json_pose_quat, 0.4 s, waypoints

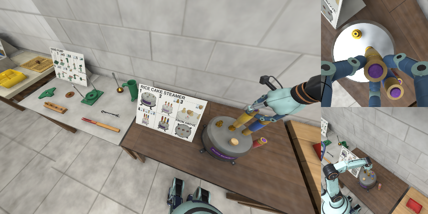R 412 -50 350, 24 17 -96, 40 -91 -6, 28, tips 0 -22 146, 20 11 146, -19 12 146. Base. Camera 44 235 723, 56 20 -81, 34 -94 0
{"arm": {"position": [0.412, -0.050, 0.350], "rotation": [0.058, -0.969, -0.200, -0.133], "gripper": 0.028, "thumb": [0.000, -0.022, 0.146], "index": [0.020, 0.011, 0.146], "middle": [-0.019, 0.012, 0.146]}, "base": [0.000, 0.000, 0.000]}

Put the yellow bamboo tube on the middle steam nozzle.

{"arm": {"position": [0.412, -0.050, 0.332], "rotation": [0.059, -0.969, -0.200, -0.132], "gripper": 0.013, "thumb": [0.000, -0.002, 0.136], "index": [-0.006, -0.004, 0.130], "middle": [0.008, -0.003, 0.129]}}
